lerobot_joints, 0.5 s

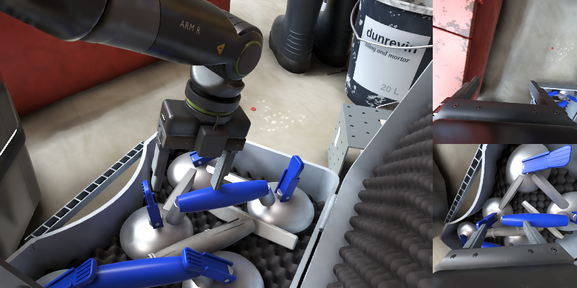R joints -8 27 66 38 -73 -62, 258 -434 128, -16 16 -97, 69 -68 -22, 81. L joints 60 -21 21 -4 -79 31, 595 -75 345, 0 0 -100, 0 -100 0, 110. Torso joints 296. Camera -87 -648 508, 71 35 -61, 47 -88 4
{"right_j1.pos": -7.6, "right_j2.pos": 27.4, "right_j3.pos": 66.2, "right_j4.pos": 38.3, "right_j5.pos": -72.8, "right_j6.pos": -62.2, "right_grip.pos": 73, "left_j1.pos": 60.0, "left_j2.pos": -20.6, "left_j3.pos": 21.3, "left_j4.pos": -4.4, "left_j5.pos": -78.6, "left_j6.pos": 30.7, "left_grip.pos": 100, "t1.pos": 295.7}

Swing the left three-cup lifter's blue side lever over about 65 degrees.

{"right_j1.pos": -8.0, "right_j2.pos": 28.3, "right_j3.pos": 68.1, "right_j4.pos": 39.0, "right_j5.pos": -74.2, "right_j6.pos": -61.4, "right_grip.pos": 73, "left_j1.pos": 59.9, "left_j2.pos": -20.6, "left_j3.pos": 21.2, "left_j4.pos": -4.4, "left_j5.pos": -78.5, "left_j6.pos": 30.7, "left_grip.pos": 100, "t1.pos": 296.0}
